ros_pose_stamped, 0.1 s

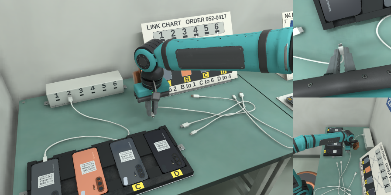R 532 340 869, 0 -1 -100, -6 100 -1, 11. Camera -71 547 1433, 75 -23 -62, -30 -96 0
pose: {position: {x: 0.5320, y: 0.3404, z: 0.8694}, orientation: {x: -0.030, y: 1.000, z: -0.006, w: 0.000}}
gripper: {position: 0.0106}

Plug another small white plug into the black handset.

pose: {position: {x: 0.5088, y: 0.3577, z: 0.8540}, orientation: {x: -0.029, y: 1.000, z: -0.002, w: -0.001}}
gripper: {position: 0.0000}
